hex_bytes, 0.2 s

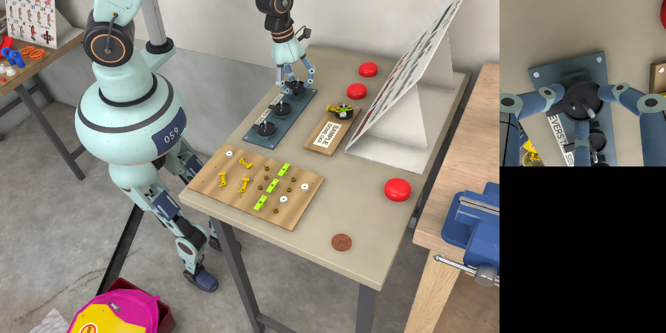R 26 705 974, 14 99 -9, 28 -13 -95, 43, tips 0 -31 146, 25 14 146, -26 14 145. Base. Camera 744, -11 72 68, 99 16 0

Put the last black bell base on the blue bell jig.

7F57EF8307E38347EFCD6800800800800800800800800800800800800
